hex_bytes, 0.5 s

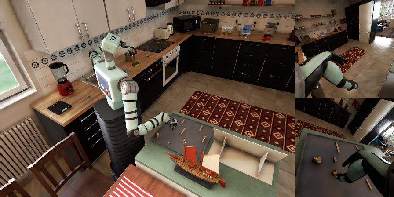R 141 1107 1110, -4 98 20, 98 0 20, 15, tips 12 20 105, 13 58 105, 5 37 62. L -205 685 1769, 32 82 -47, -83 0 -56, 62, tips 13 -2 105, 20 -77 106, 5 -77 106. Base. Camera 1164, -4 58 81, 100 7 0

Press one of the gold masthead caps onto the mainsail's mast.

80480098B800800800D12800800800800800800800800800800800800800800800397800800800800800800800800800800800800
